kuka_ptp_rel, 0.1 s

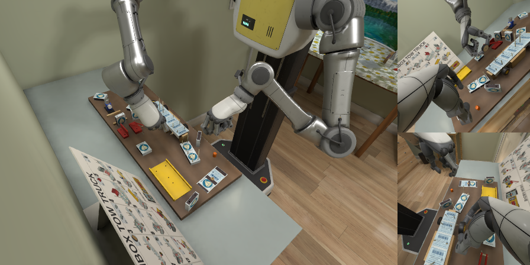R joints 87 29 -99 82 127 -57 -19, 550 -14 961, -51 -28 -81, 8 92 -37, 15, tips 16 28 122, 18 68 124, 7 49 68, -11 46 60. L joints 11 34 -43 144 7 -98 47, 442 158 986, -1 0 -100, -98 21 1, 22, tips 15 -24 122, 17 -78 123, 7 -47 80, -10 -43 71. Torso joints 845. Base. Camera 879 525 1535, -49 -51 -70, -77 64 7

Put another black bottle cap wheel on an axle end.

R: PTP_REL {A1 -2.11, A2 -2.57, A3 0.90, A4 -4.53, A5 0.19, A6 -2.34, A7 -1.40}
R: GRIP(0.5)
L: PTP_REL {A1 -0.03, A2 0.00, A3 -0.05, A4 0.07, A5 -0.08, A6 -0.03, A7 0.01}
L: GRIP(22.1)
